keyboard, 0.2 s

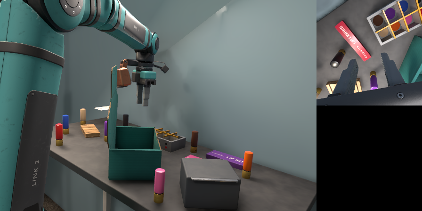R -52 182 978, -2 100 -2, 51 -1 -86, 42. Base. Camera 329, 1 19 98, 100 -6 0

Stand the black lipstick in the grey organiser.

> a29 f16 w29 e2
